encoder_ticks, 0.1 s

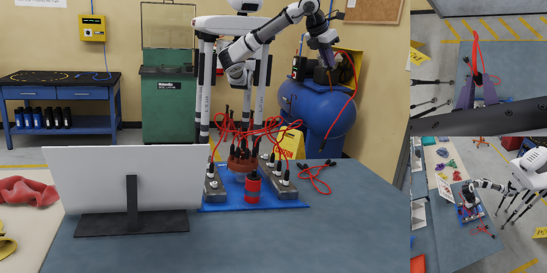R joints 27 108 -59 68 124 -103 -45, 747 189 480, -13 52 -84, 97 26 1, 16. Torso joints 671. Base. Camera 1870 -416 605, -93 14 -33, 14 99 4
2350,3278,1374,2817,3462,872,1533,16,671,0,0,2048

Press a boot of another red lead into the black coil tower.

2351,3278,1375,2817,3462,872,1533,8,671,0,0,2048
